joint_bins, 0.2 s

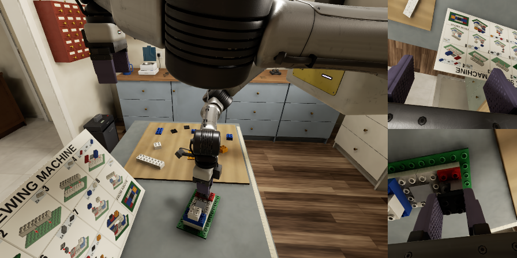R joints 46 6 -82 91 46 -92 -76, 387 74 75, 0 0 -100, -40 -92 0, 31. L joints 93 14 -78 70 88 -103 56, 614 49 442, 0 0 -100, 0 100 0, 94. Torso joints 480. Base. Camera 437 516 549, -3 -86 -50, -100 3 0

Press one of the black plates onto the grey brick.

128 126 128 125 128 129 127 4 128 128 128 128 128 128 128 255 128 128 128 128
